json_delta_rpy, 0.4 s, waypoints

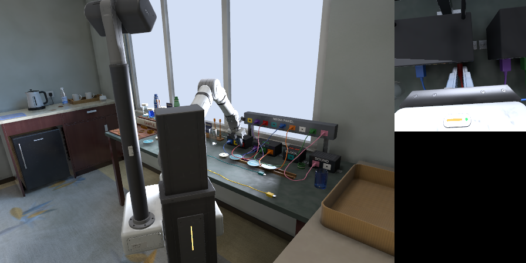R 596 -483 42, 20 -31 -93, -85 -53 0, 11. Base. Camera -815 88 615, 93 -19 -30, -22 -97 -6

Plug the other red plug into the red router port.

{"arm": {"position": {"x": 7.3, "y": -11.9, "z": -0.3}, "rotation": {"roll": -1.0, "pitch": -0.7, "yaw": -0.1}, "grip": 0.00}, "base": {"forward": -0.1, "left": 0.0, "turn_left": 0.0}}
